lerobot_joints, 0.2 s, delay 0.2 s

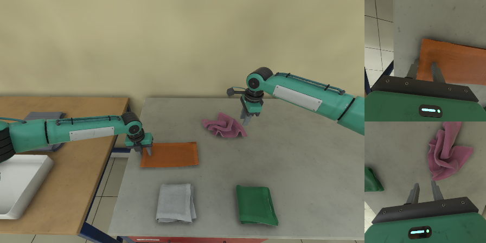R joints 80 44 -86 87 82 -86 -48, 654 -282 958, 0 -1 -100, 100 1 0, 32. L joints 74 40 -101 96 77 -65 61, 569 176 819, 0 -11 -99, 3 -99 11, 35. Torso joints 691. Base. Head 0 46. Camera 136 -1 1483, 69 0 -72, 0 -100 0
{"right_j1.pos": 79.6, "right_j2.pos": 44.5, "right_j3.pos": -86.4, "right_j4.pos": 87.0, "right_j5.pos": 82.5, "right_j6.pos": -86.0, "right_j7.pos": -47.9, "right_grip.pos": 29, "left_j1.pos": 73.6, "left_j2.pos": 39.7, "left_j3.pos": -100.9, "left_j4.pos": 96.0, "left_j5.pos": 77.4, "left_j6.pos": -65.1, "left_j7.pos": 60.6, "left_grip.pos": 32, "t1.pos": 690.7, "forward.pos": 0.0, "left.pos": 0.0, "turn_left.pos": 0.0, "pan.pos": -0.1, "tilt.pos": 45.8}

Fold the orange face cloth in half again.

{"right_j1.pos": 79.7, "right_j2.pos": 44.5, "right_j3.pos": -86.4, "right_j4.pos": 87.0, "right_j5.pos": 82.5, "right_j6.pos": -86.0, "right_j7.pos": -48.0, "right_grip.pos": 29, "left_j1.pos": 73.4, "left_j2.pos": 39.3, "left_j3.pos": -100.9, "left_j4.pos": 95.8, "left_j5.pos": 77.3, "left_j6.pos": -65.2, "left_j7.pos": 60.9, "left_grip.pos": 22, "t1.pos": 690.5, "forward.pos": 0.0, "left.pos": 0.1, "turn_left.pos": 0.0, "pan.pos": -0.1, "tilt.pos": 45.8}
